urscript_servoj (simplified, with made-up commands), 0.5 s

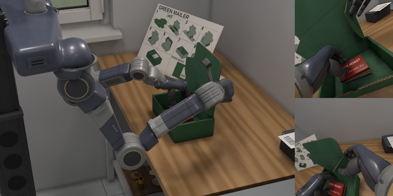R joints 15 32 -5 87 54 -74 23, 597 -115 995, 7 86 -50, 100 -8 0, 36, tips 13 18 124, 21 70 125, 4 67 125, -12 67 121, -27 67 109. L joints 2 23 -38 96 -10 -69 37, 538 1 873, 24 -11 -96, -97 7 -25, 21, tips 15 -29 124, 21 -65 125, 4 -66 125, -12 -66 122, -27 -68 109. Torso joints 565. Base. Camera -191 -1319 1769, 35 79 -50, 91 -41 0
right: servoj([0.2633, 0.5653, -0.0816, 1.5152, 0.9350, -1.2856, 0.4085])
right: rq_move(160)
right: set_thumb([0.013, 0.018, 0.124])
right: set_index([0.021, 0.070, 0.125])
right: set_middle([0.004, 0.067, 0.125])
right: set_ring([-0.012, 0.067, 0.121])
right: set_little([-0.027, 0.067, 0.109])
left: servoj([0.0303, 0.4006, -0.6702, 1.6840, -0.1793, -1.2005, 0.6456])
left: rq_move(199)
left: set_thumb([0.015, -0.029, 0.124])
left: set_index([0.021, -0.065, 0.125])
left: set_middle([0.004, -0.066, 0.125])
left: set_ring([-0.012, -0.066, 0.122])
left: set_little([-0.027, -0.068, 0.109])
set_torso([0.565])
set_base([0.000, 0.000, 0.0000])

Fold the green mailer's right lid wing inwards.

right: servoj([0.2622, 0.5790, -0.0847, 1.4938, 0.9549, -1.3012, 0.3891])
right: rq_move(255)
right: set_thumb([0.017, 0.052, 0.114])
right: set_index([0.020, 0.054, 0.121])
right: set_middle([0.004, 0.057, 0.121])
right: set_ring([-0.012, 0.060, 0.120])
right: set_little([-0.028, 0.066, 0.109])
left: servoj([0.0314, 0.3855, -0.6752, 1.6631, -0.1929, -1.1779, 0.6523])
left: rq_move(164)
left: set_thumb([0.014, -0.016, 0.126])
left: set_ring([-0.012, -0.065, 0.122])
set_base([0.000, 0.000, -0.0003])
